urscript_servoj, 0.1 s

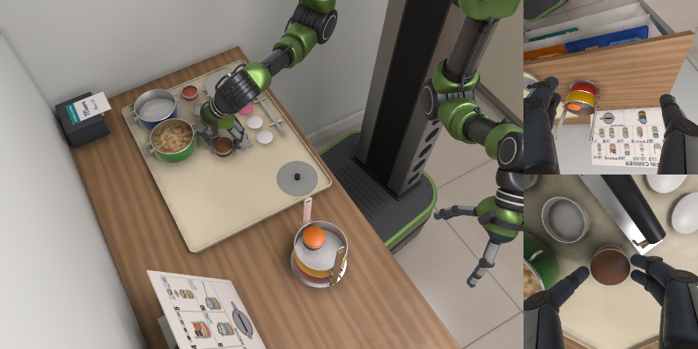R joints -17 3 100 -35 -85 -119, 510 -149 47, -1 1 -100, -70 72 1, 54, tips 0 -37 145, 12 34 146, -12 34 147. L joints 58 -8 137 16 -85 -161, 343 477 203, 38 -19 -91, 45 89 0, 126, tips 0 75 145, 12 -74 147, -12 -74 147. Torso joints 658. Base. Camera 879 571 1139, -30 -44 -85, -79 62 -4
servoj([-0.3053, 0.0566, 1.7512, -0.6055, -1.4760, -2.0847]) # right
rq_move(147) # right
set_thumb([0.000, -0.037, 0.145]) # right
set_index([0.012, 0.034, 0.146]) # right
set_middle([-0.012, 0.034, 0.147]) # right
servoj([1.0180, -0.1431, 2.3841, 0.2748, -1.4770, -2.8136]) # left
rq_move(0) # left
set_thumb([0.000, 0.075, 0.145]) # left
set_index([0.012, -0.074, 0.147]) # left
set_middle([-0.012, -0.074, 0.147]) # left
set_torso([0.658])
set_base([0.000, 0.000, 0.0000])

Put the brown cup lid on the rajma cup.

servoj([-0.3067, 0.0561, 1.7568, -0.6055, -1.4807, -2.0863]) # right
rq_move(142) # right
set_index([0.012, 0.036, 0.146]) # right
set_middle([-0.012, 0.036, 0.147]) # right
set_base([0.000, 0.000, -0.0001])
